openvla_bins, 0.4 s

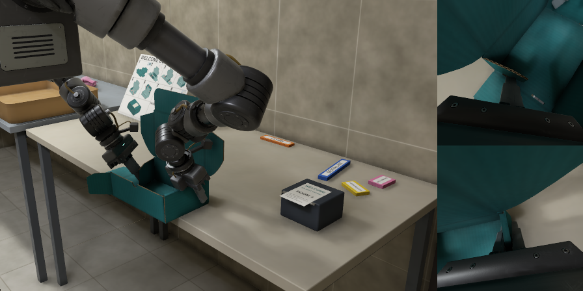R -50 140 1228, 33 71 62, 72 23 -65, 9. L -237 91 1366, 57 78 25, -30 48 -82, 0. Base. Camera 1353, 0 -94 -34

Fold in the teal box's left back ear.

128 128 128 128 128 128 16 162 131 119 141 113 123 0 128 128 128
